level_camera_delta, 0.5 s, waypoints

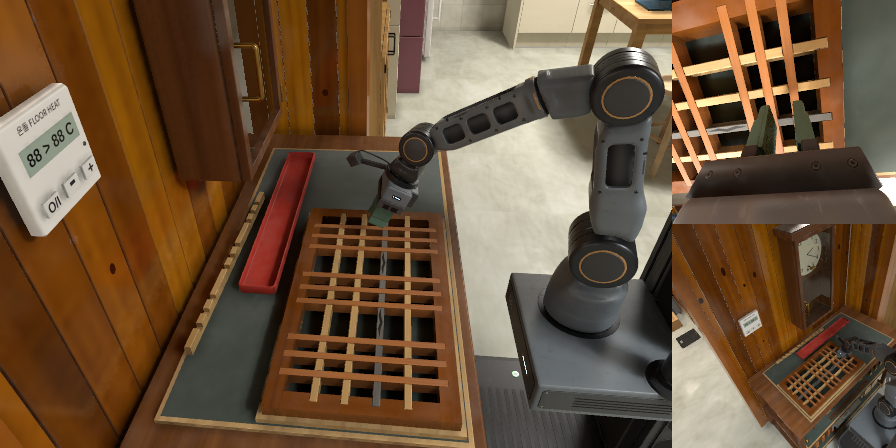R 69 622 845, -41 91 4, 11 0 99, 24. Camera 1488, -2 61 80, 100 3 0

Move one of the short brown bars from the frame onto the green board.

R492512516500500500500
